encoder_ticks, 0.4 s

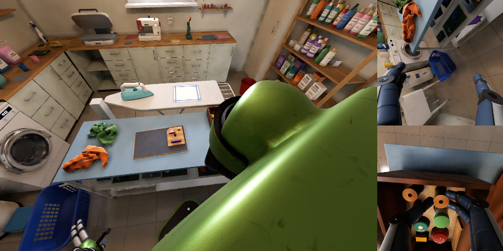R joints 79 42 47 32 -63 125, 261 -865 73, 1 1 -100, -85 53 0, 22, tips 0 -20 145, 12 19 146, -12 19 147. L joints 6 -30 142 0 -106 0, 368 250 142, 72 8 -69, -69 -7 -72, 126, tips 0 75 145, 12 -74 147, -12 -74 147. Torso joints 657. Base. Head -48 52. Camera 81 -59 856, 41 -46 -79, -74 -67 0
2946,2523,2580,2417,1330,3470,22,0,-20,145,12,19,146,-12,19,147,2116,1706,3663,2045,847,2048,126,0,75,145,12,-74,147,-12,-74,147,657,0,0,2048,1502,2640

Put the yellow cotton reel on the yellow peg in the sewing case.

2946,2527,2547,2429,1355,3451,7,0,-15,144,12,14,145,-12,14,145,2115,1706,3663,2045,847,2049,126,0,75,145,12,-74,147,-12,-74,147,657,0,0,2048,1502,2640
